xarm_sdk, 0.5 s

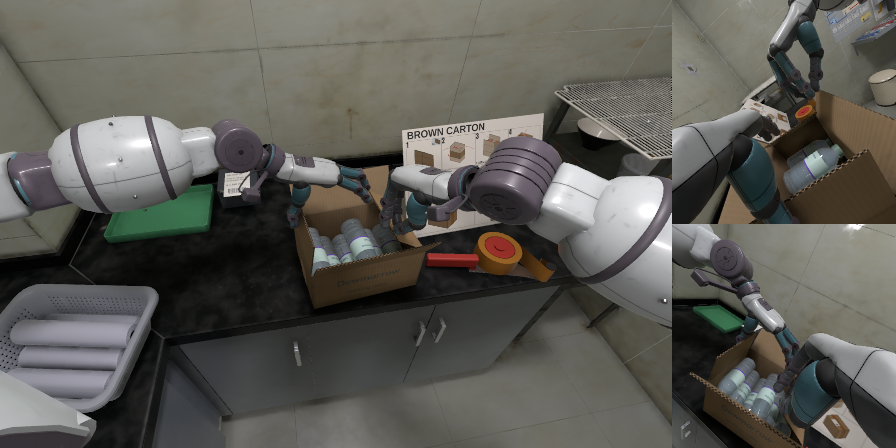R 603 78 257, 1 23 -97, 72 68 17, 0, tips 16 45 149, 33 65 155, 5 65 155. L 650 225 199, 17 -19 -97, -56 79 -25, 119, tips 21 27 144, 30 -143 146, 6 -143 147. Base. Head 20 46. Camera 157 28 700, 65 24 -72, 35 -94 0
right.set_servo_cartesian([603.2, 77.6, 256.6, 170.1, -9.0, 134.8])
right.set_gripper_position(0)
right.move_thumb(16.1, 45.2, 149.2)
right.move_index(32.8, 65.2, 155.5)
right.move_middle(4.7, 65.5, 155.1)
left.set_servo_cartesian([650.3, 225.4, 198.8, -165.3, 1.3, -144.0])
left.set_gripper_position(850)
left.move_thumb(21.1, 27.1, 144.1)
left.move_index(29.8, -142.7, 145.8)
left.move_middle(5.7, -143.1, 146.8)
base.move(0.0, 0.0, 0.0)
head.move(20.5, 45.8)

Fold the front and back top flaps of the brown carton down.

right.set_servo_cartesian([523.1, 65.4, 229.6, 156.1, 1.4, 130.1])
right.set_gripper_position(43)
right.move_thumb(18.5, 38.7, 151.7)
right.move_index(31.6, 65.7, 156.0)
right.move_middle(4.9, 65.2, 155.1)
left.set_servo_cartesian([678.6, 186.2, 198.7, -165.2, 1.6, -143.9])
left.move_index(29.7, -142.1, 145.5)
left.move_middle(5.4, -143.2, 146.4)
base.move(-0.1, 0.1, 0.0)
